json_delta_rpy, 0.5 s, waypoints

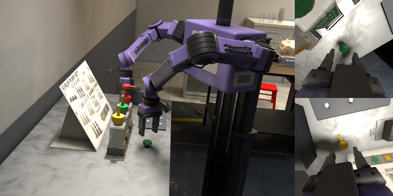R 313 -361 81, 0 0 -100, 53 85 0, 58. L 370 6 76, 0 0 -100, -99 -14 0, 58. Base. Camera 1027 1123 705, -47 -81 -35, -88 47 8

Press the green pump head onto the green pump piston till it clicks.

{"right": {"position": {"x": 0.2, "y": -0.1, "z": -0.2}}, "left": {"position": {"x": -0.5, "y": -0.7, "z": -53.4}, "rotation": {"roll": 0.0, "pitch": 0.0, "yaw": -0.1}}}
